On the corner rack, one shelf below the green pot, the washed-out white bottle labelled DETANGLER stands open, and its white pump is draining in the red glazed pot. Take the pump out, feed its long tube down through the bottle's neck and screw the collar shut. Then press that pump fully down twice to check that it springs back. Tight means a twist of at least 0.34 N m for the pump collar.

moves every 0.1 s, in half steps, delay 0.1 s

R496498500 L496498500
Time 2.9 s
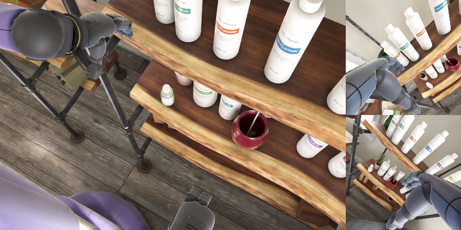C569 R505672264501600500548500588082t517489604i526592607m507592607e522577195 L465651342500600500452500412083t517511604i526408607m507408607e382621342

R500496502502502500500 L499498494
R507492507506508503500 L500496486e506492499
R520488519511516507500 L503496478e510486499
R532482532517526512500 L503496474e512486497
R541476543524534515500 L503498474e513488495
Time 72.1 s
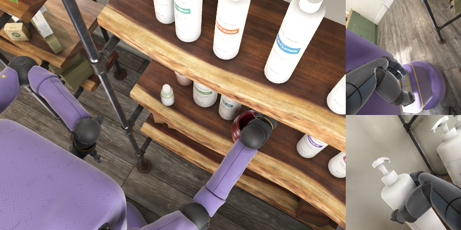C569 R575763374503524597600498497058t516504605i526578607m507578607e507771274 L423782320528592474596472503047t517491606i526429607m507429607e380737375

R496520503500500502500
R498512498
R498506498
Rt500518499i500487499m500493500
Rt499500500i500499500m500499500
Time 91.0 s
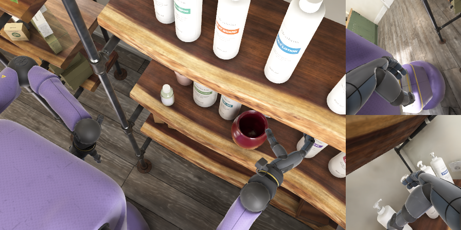C569 R571736326503524597600500496082t516489604i526592607m507592607e509775240 L423782320528592474596472503047t517491606i526429607m507429607e380737375

hold
hold
hold
hold
hold
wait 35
done
